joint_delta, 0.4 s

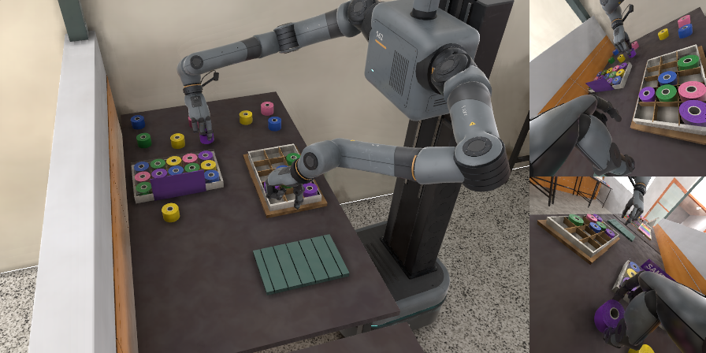R joints 40 50 -31 66 96 -81 -78, 606 -319 52, -1 0 -100, 9 100 0, 27, tips 16 15 123, 26 73 124, 6 44 72, -13 41 64. L joints 51 78 -74 127 58 -36 22, 499 138 103, 0 1 -100, -64 77 1, 41, tips 17 -7 123, 27 -85 125, 6 -44 75, -13 -40 67. Torso joints 658. Base. Camera 865 1023 997, -25 -72 -65, -94 34 -1

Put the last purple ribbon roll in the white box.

R350605536848432644832485t502511499i499489498m500500495r500500496 L500500500499501500499499t500500500i500500500m500500500r500500500 B500500500
